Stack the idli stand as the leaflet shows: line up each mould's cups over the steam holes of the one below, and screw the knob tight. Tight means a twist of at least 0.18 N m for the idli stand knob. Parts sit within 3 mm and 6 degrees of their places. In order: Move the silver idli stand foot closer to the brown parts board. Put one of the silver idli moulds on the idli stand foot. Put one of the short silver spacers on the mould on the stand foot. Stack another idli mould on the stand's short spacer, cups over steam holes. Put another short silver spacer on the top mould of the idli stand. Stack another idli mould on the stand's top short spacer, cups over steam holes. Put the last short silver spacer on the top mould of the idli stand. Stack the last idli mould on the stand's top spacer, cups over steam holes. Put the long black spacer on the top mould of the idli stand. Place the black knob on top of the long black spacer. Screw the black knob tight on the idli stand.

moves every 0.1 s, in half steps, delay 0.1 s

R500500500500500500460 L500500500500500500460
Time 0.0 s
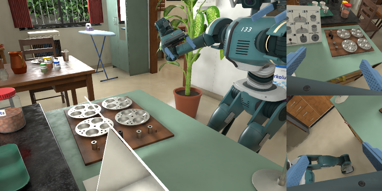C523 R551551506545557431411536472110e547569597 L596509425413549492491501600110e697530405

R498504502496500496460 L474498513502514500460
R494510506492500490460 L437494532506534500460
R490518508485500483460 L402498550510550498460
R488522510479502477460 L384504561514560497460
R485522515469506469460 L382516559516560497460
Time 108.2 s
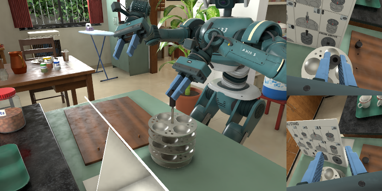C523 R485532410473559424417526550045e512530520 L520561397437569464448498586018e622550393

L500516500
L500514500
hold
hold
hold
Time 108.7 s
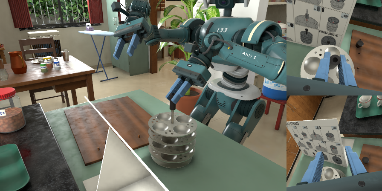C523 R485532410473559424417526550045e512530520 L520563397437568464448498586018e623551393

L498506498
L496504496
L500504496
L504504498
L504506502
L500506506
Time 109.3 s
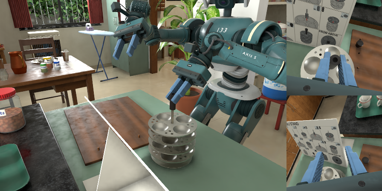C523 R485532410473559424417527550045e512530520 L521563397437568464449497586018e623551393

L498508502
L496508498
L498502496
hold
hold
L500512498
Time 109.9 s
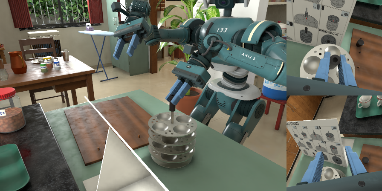C523 R485532410473559424417526550045e512530520 L520565397437569464448498586018e622551393

L500526498
L500536500
L500536500
L500534500
L500530500
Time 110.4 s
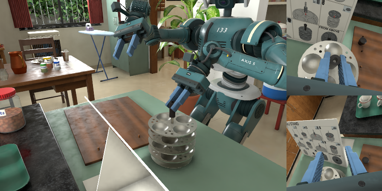C523 R485532410473559424417526550045e512530520 L520571397437569464448498586018e624553394

L500522500
L500514500500500500517
L500508500
hold
hold
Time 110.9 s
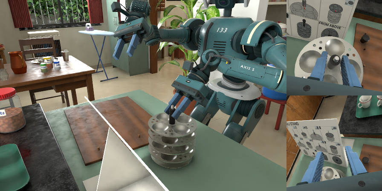C523 R485532410473559424417526550045e512530520 L520576397437569464448498586033e625555394

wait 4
L498498500
hold
hold
hold
L510492508
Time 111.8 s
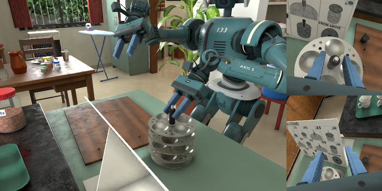C523 R485532410473559424417526550045e512530520 L520576397437569464448498586035e625555394

L523482515
L537470521
L541468528500500500514
L530484549
L507504566
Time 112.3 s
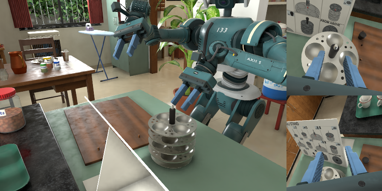C523 R485532410473559424417526550045e512530520 L528570403437569464448498586044e629552394

L467512571
L433512569
L410512560
R500500500 L402514544
L397518528
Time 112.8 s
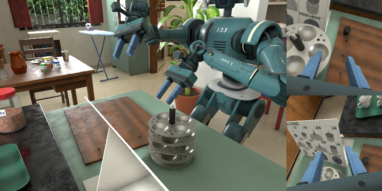C523 R485532410473559424417526550045e512530520 L514573420437569464448498586049e609558397

L394524514
L396532498
L399540486
L407546472
L414552457
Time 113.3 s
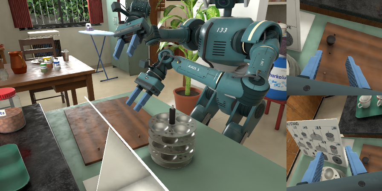C523 R485532410473559424417526550045e512530520 L486582422438570464448498585049e587561407

L424558445
L434560441
L452554444
L468542455
L485522473
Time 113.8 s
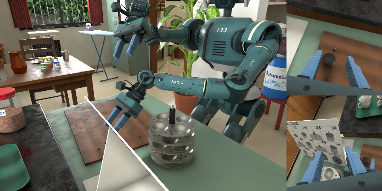C523 R485532410473559424417526550045e512530520 L469596409438570464448498585049e578563415

L498508488
hold
hold
L500522498
L500542498
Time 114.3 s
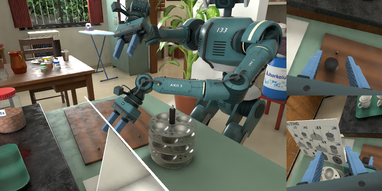C523 R485532410473559424417526550045e512530520 L467598406437569464448498586049e577563416

L500548500
L500538500
L500530500
L500520500
L500510500
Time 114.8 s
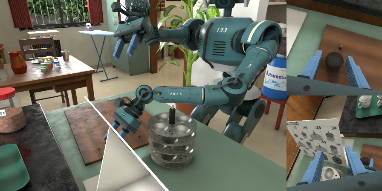C523 R485532410473559424417526550045e512530520 L467609406438569464448498585049e577567418

hold
hold
L500500500500498500460
L500500500500498500460
L500500500500500500460
L500500500500500500463
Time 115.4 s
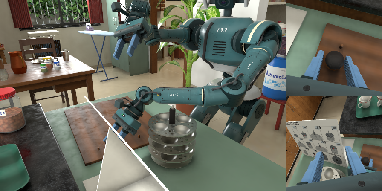C523 R485532410473559424417526550045e512530520 L467610406438569464448498585037e577568419

hold
hold
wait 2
L500490500
L500480500
L500466500
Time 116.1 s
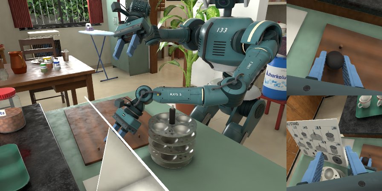C523 R485532410473559424417526550045e512530520 L467608406438569464448498585032e577568419

L500456502
L509442514
L521436531
L540432540
L558430540
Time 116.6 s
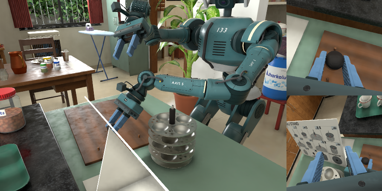C523 R485532410473559424417526550045e512530520 L471594411438569464448498585032e578564415

L573434535
L583442531
L591448522
L595452514
L596456502
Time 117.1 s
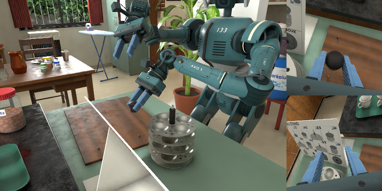C523 R485532410473559424417527550045e512530520 L492578419437569464448498585032e590561406

L598458494
L597460482
L597462470
L590466456
L582470445
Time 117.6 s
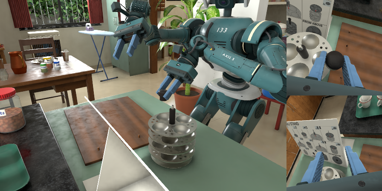C523 R485532410473559424417527550045e512530520 L518566414437569464448498585032e609556396

L564478445
L542484454
L521490473
hold
L500500498
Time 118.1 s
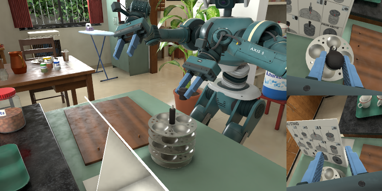C523 R485532410473559424417526550045e512530520 L530562403437569464448498585032e629549393

hold
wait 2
L479504487
L459506474
L457508474
L467504481
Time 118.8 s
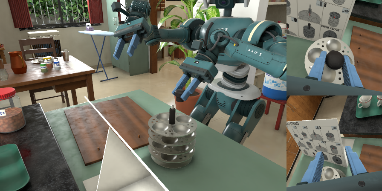C523 R485532410473559424417526550045e512530520 L526562400438569464448498585032e626550393

L482500489
L492500494
L498504498
L500506500
L500508500
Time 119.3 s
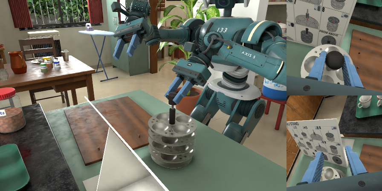C523 R485532410473559424417526550045e512530520 L521563397437569463448498585032e622551393

L500508500
L500508500
L500508500
hold
hold
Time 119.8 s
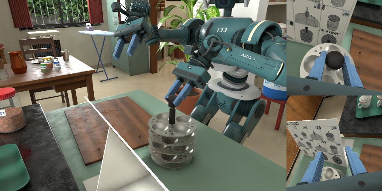C523 R485532410473559424417526550045e512530520 L521565397437569463448498585032e623552394

hold
L500504500
L500506500500500500517
hold
L502502500
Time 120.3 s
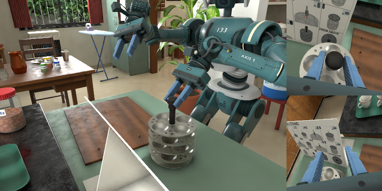C523 R485532410473559424417526550045e512530520 L521566397437569463448498585041e623552394

hold
hold
hold
R504504504500500500483 L510474508504492494500
R506510510500498502500 L523444515508482488500
R509516516498498504500 L529422519509476486500
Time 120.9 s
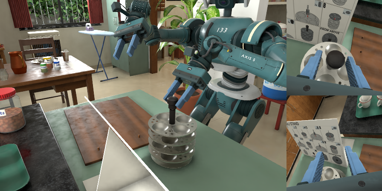C523 R486533410473559424417526550040e512531520 L522565398439570463446498584049e622552393

R513518518498498504500 L533416517513474483500
R519524517498496504500 L532410507515472483500e448438502
R523530517498496506500 L532408493515470483500e464414499
R531538519498496508500 L527412473515470483500e484406503
R541544518496494508500 L520422453517472485500e494410506
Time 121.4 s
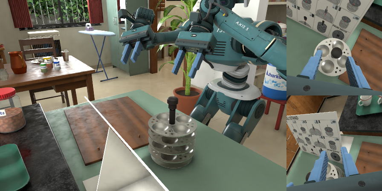C523 R490539415473557422415523547028e507538527 L530542400460582460427498569049e610537394

R547552516496492510500 L509444432518472487500e494422510
R553556512494492512500 L497468416518472487500e494436512
R556562506495492514500 L488500408520472489500e484454513
R558564500495492514500 L480524409518472491500e470476513
R562568492493490514500 L473552423518472491500e455500514
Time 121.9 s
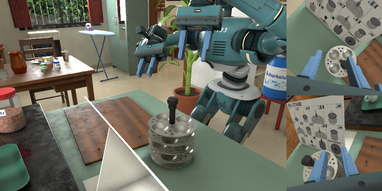C523 R502552419472550418410516540028e504550533 L531530382481593468412498547049e607518396

R563570484493490514500 L468572447518472493500e449516514
R561566478493490514500 L469588485518472493500e456530510
R555558474493490514500 L473594521518474495500e468536503
R543550472492492512500 L480586555518476497500
R533542473494494510500 L487574577518476497500
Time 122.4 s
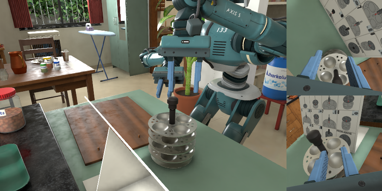C523 R519570414474541413405506531028e509563532 L524549373494598482403499522049e596522399

R525534475494494508500 L493560588518474497500
R521526477494496506500 L498550592518476497500
R513520481496496504500 L499536580516480499500
R509512486498498504500 L500526560512486500500
R504506492 L501512534508492500500
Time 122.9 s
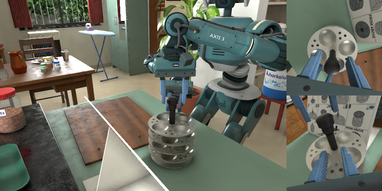C523 R525579408475535410404500526028e515568528 L522564395499600497400499501049e595531398

hold
hold
hold
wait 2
R498500502
hold
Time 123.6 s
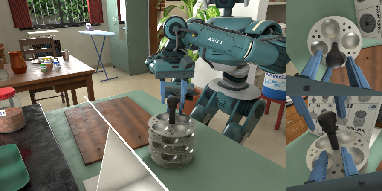C523 R526579406475534409404499526028e516569527 L522566399499600501400499497049e596533398

hold
hold
L498506500500500502493
L498510500500494502500
L500508500500458500500e502498500
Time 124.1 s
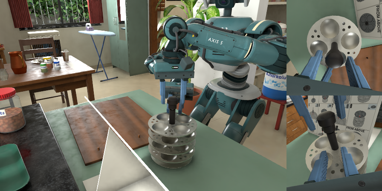C523 R526579407475534409404499526028e515569527 L522567399498600501400498497044e596533398

L500502500500418500500e502496498
L500498500500400500500
L500500500500396500500
L500504500500394500500
Re498500500 L498500500500396500500e500498500
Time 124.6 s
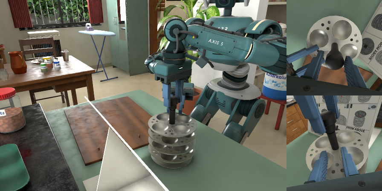C523 R526579407475534409404499526028e515569527 L522567399498600501432499427042e596533398

L500498500500396500500
L500498500500396500500
L500502500500396500500
L500502500500396500500
L500500500500394500500e502498500
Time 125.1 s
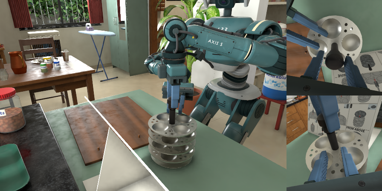C523 R526579407475534409404499526028e515569527 L522567399498600500521501402042e596534398

Re502506500 L500498500500394500500
L500498500500396500500
L500500500502396500500e504498500
L500500500500396502500
L502500500500396500500
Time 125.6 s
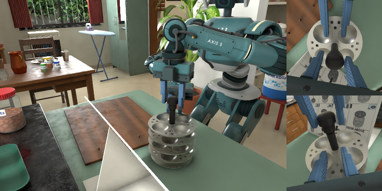C523 R526579407475534409404499526028e515569527 L522567399498600501593502463042e596534398

L500502500500396500500e502492500
L500500500500402500500
L500498500500438502500
hold
L500502500500496500500
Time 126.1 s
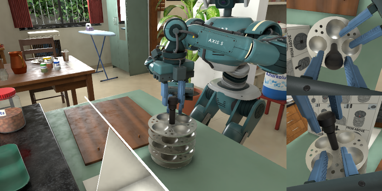C523 R526579407475534409404499526028e515569527 L522567399498600500593502537042e596533398

L500500500500500500460
L500500500500500500460
L500500500500500500460
hold
L500500500500508500500
